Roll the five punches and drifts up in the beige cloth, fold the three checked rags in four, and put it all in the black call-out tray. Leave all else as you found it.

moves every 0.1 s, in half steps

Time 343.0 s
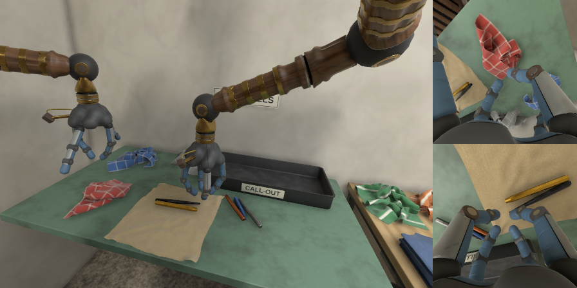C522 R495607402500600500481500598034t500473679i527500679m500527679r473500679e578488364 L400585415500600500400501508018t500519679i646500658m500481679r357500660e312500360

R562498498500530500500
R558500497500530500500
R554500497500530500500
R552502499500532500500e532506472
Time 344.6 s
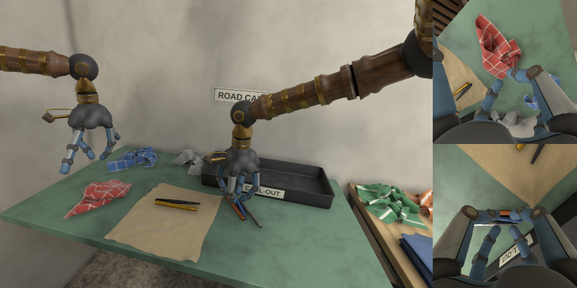C522 R521610403500600500539500592034t500473679i527500679m500527679r473500679e596492348 L400585415500600500400500508018t500519679i646500658m500481679r357500660e312500360

R492510496
R490512495
R492516498502502502500
R496518498
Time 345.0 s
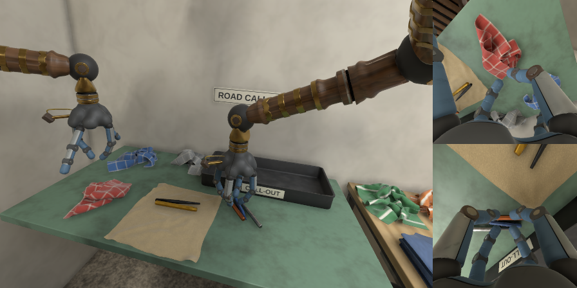C522 R519614403500600500540500592034t500473679i527500679m500527679r473500679e594494348 L400585415500600500400500508018t500519679i646500658m500481679r357500660e312500360

R500518496
R502516496e490506507
R502512498
R500508498500500500500
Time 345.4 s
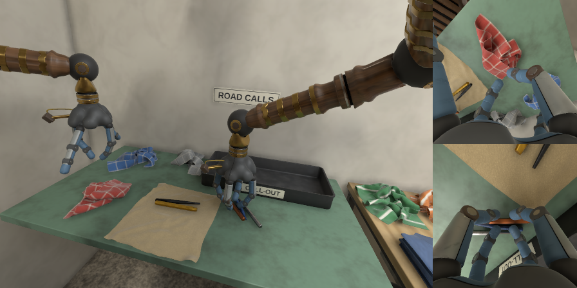C522 R519617403500600500540500592034t500473679i527500679m500527679r473500679e593496349 L400585415500600500400500508018t500519679i646500658m500481679r357500660e312500360

R500504498
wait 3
R500500496
R500502496
R498504496
R496504496
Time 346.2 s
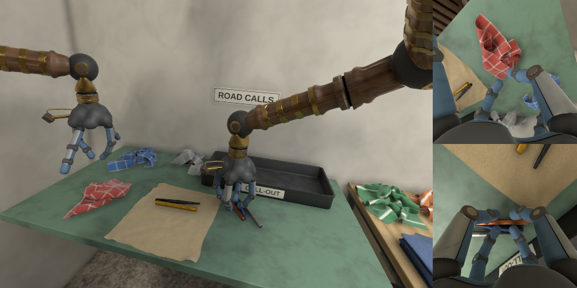C522 R519618403500600500540500592034t500473679i527500679m500527679r474501678e593497349 L400585415500600500400500508018t500519679i646500658m500481679r357500660e312500360

R496502496
R496502496r499499501
R494502496r499498501
R494504496
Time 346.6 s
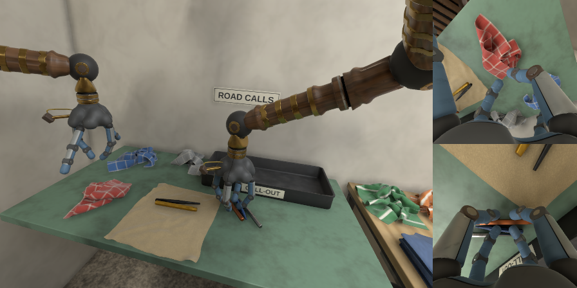C522 R518618403500600500540500592034t500473679i527500679m499527679r473501679e592497349 L400585415500600500400500508018t500519679i646500658m500481679r357500660e312500360

R494504496
R496500496
R496498496r501500499
R498500496
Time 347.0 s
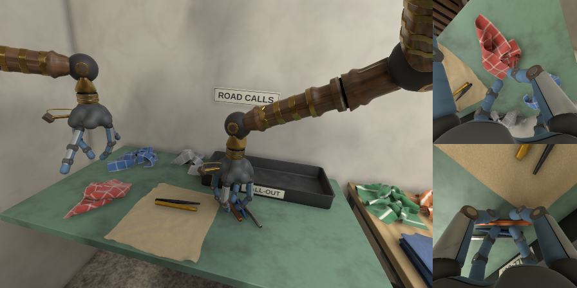C522 R517619402500600500540500592034t500473679i527500679m500527679r472499679e592498349 L400585415500600500400500508018t500519679i646500658m500481679r357500660e312500360

R498502496
R498504496
R496504496
R496504496
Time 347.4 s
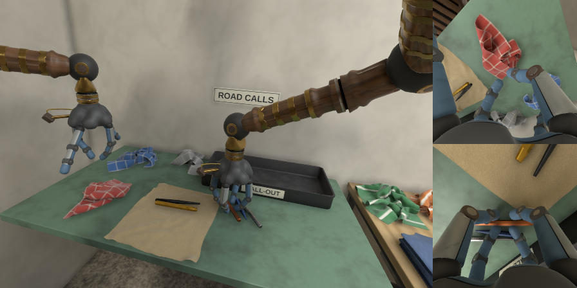C522 R516619402500600500540500592034t500473679i527500679m500527679r473500678e591499349 L400585415500600500400500508018t500519679i646500658m500481679r357500660e312500360

R496504496
R496502496r500500501
R496502496
hold
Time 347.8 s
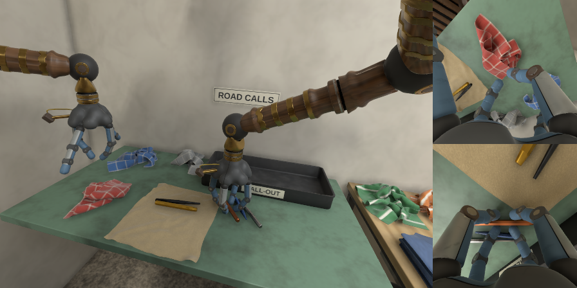C522 R515620402500600500540500592034t500473679i527500679m500527679r473500679e591499349 L400585415500600500400500508018t500519679i646500658m500481679r357500660e312500360

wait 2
R500500498
hold
R502502498
R502502498r500500499
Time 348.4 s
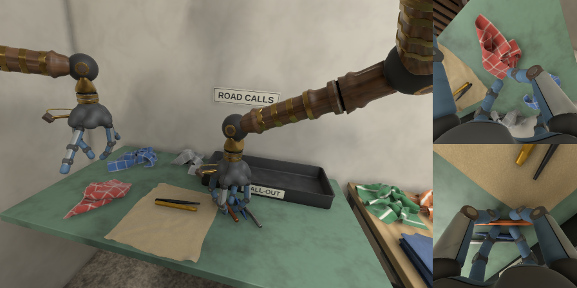C522 R515620402500600500540500592034t500473679i527500679m500527679r474500679e591499349 L400585415500600500400500508018t500519679i646500658m500481679r357500660e312500360

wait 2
Rt500505500i495500500m500495500r504500500
hold
Rt500505500i495500500m500495500
R500502496t500505500i495500500m500500499r505500500
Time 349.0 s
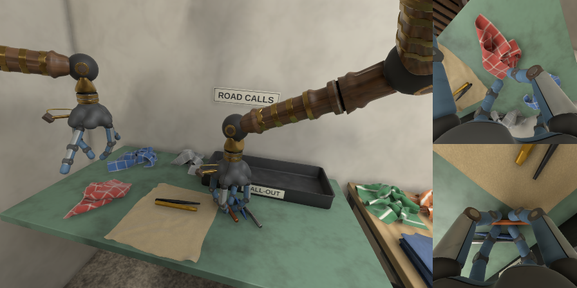C522 R515620402500600500540500592026t500478679i523500679m500523679r476500679e591499349 L400585415500600500400500508018t500519679i646500658m500481679r357500660e312500360

Rt500505500i495500500m500502500r505500500
Rt500505500i495500500m500502500r500500501
Rt500501499i498500499m500499500r502499499
Rt500504497i493500496m500493497r508499496
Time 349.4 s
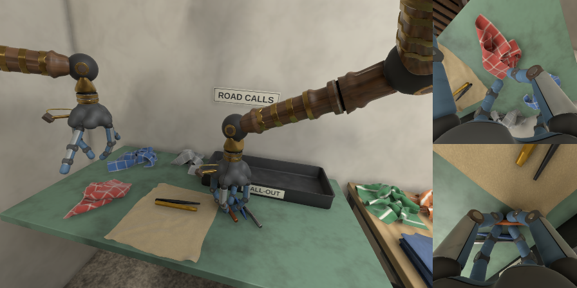C522 R515620401500600500540500592024t500481679i519500679m500525679r478501679e591499349 L400585415500600500400500508018t500519679i646500658m500481679r357500660e312500360

R502502498t500508495i488500493m500487494r514499493
Rt500511494i485501492m500484492r517499491
Ri488502493m501488494
Ri492503496m503493497r512495493
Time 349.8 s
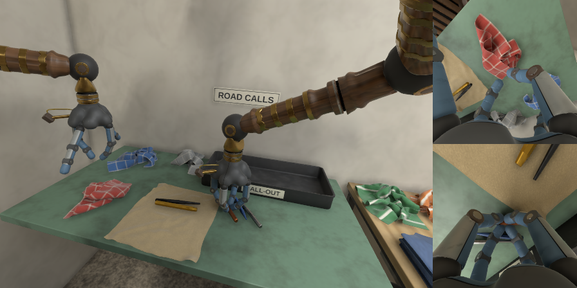C522 R515620401500600500540500592013t500484677i513498676m497517676r484504676e591499349 L400585415500600500400500508018t500519679i646500658m500481679r357500660e312500360

Rt500506497i495504497m505496498r507493496
Rr507492496
Rt500503498i499505499m505500500r503492498
Rt500502499i500505500m506501501r502492499
